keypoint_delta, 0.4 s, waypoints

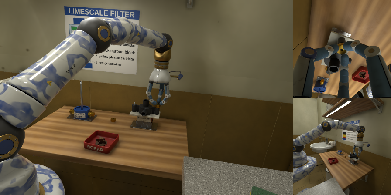R 71 289 815, 0 100 -1, -30 -1 -95, 17, tips 0 -16 145, 16 1 145, -10 13 145. Base. Camera 414, 2 32 95, 100 -7 0

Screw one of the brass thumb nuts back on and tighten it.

R500499500465499510532500493t500494502i503509502m491498502 B500500500
